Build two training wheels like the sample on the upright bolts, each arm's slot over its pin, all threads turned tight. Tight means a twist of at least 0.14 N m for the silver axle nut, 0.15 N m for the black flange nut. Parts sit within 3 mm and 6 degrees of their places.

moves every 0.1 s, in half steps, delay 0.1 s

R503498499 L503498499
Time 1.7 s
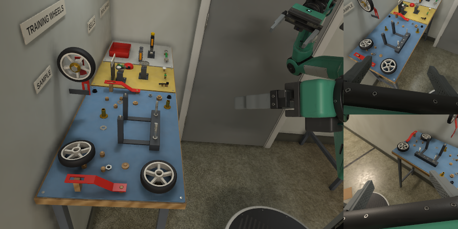C538 R606553443439553441426487566110e677600513 L547551335456558568589519541110e563588235

B502501504
B506502514
B513504529
B519507544
B524510556
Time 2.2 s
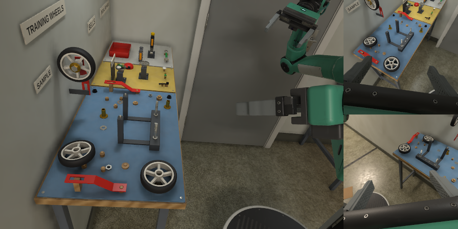C538 R596553439443553437421487560110e660600514 L545551326451558565586519548110e568587228

B528512565
B531513571
B532513575
B532513576
B531513573
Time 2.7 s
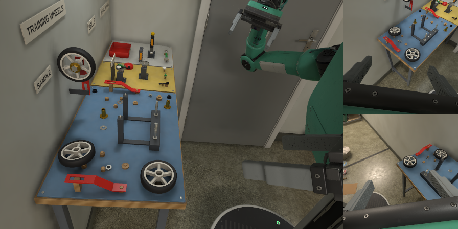C538 R560553418461553425408487538110e603599507 L539551296436558550571518568110e587588207

B529512567
B525510558
B520508547
B514506533
B507503518
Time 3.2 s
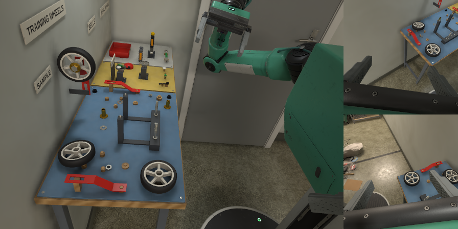C538 R537553396477553419403488520110e562599492 L540551272428558537556518580110e605588195

hold
hold
hold
hold
hold
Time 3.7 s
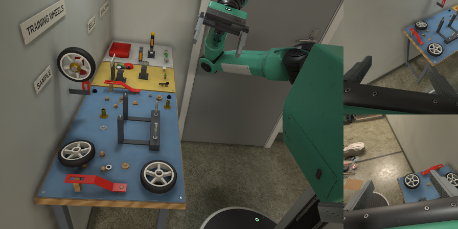C538 R537553395477553418403487519110e561599491 L541551272428558536556519581110e606587194

hold
hold
hold
R489514502504510490460
R472532503509522482460
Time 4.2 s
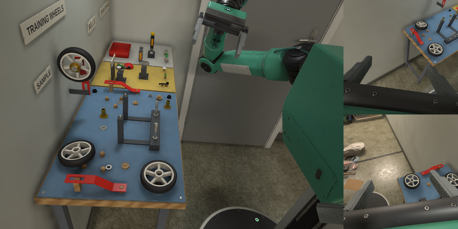C538 R536554395477554419403490521104e561599492 L541551272428558536556518581110e606587194

R454554513514538471460
R443572523516552463460
R439586537518562460467
R441592548519566462500
R448592559519566467500
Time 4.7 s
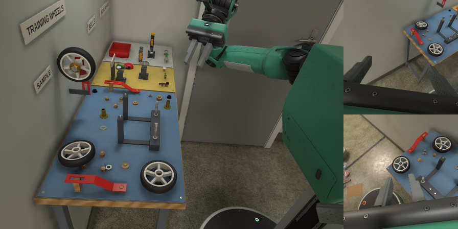C538 R521574402465574443423512562031e567594497 L541551272428558536556518581110e606587194

R456590569517566470500e534498521
R465588577515566476500e539500520
R474584583515564481500
R481580590513562482500
R488578594512560484500
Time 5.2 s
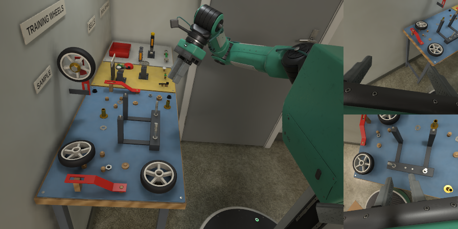C538 R512597422459588476473513595031e578592504 L541551272428558537556518581110e606587194

R497574595512558489500
R502572594513556491500
R509574594513554494500
R513576588512548496500
R516578576508540498500
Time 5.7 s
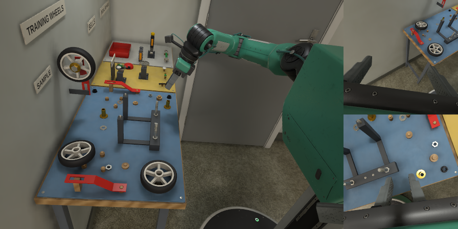C538 R512617446462592506522503597031e594585511 L541551272428558537556518581110e606587194

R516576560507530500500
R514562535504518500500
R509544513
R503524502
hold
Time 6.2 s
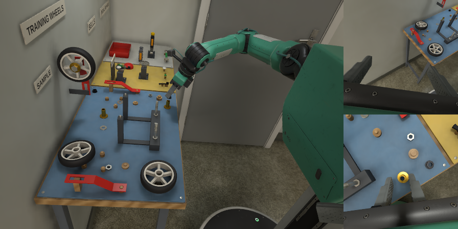C538 R515631455463592514536500593031e601581513 L541551272428558536556518581110e606587194

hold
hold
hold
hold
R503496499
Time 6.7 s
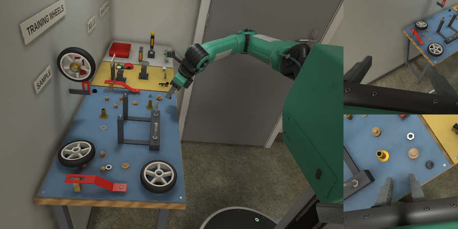C538 R515631455463592514536500593031e601581513 L541551272428558536556518581110e606587194

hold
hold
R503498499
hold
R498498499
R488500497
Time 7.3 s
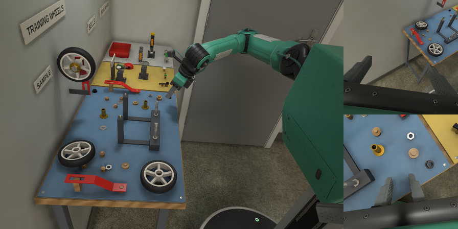C538 R515631454463592514536500593031e600581513 L541551272428558536556518581110e606587194

R471504493500502500500
R447508490502508501500
R428512487502512501500
R420512485501512503500
R424512485501512503500
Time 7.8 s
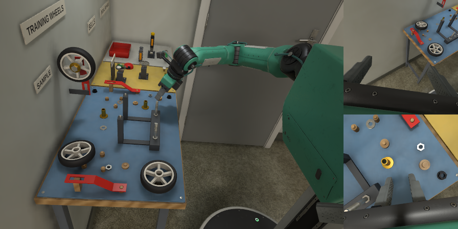C538 R500634452464592517542500591031e587600504 L541551272428559536556518581110e606587194

R444512488
R465512492502504501500
R485514498
R497518501
R502520501
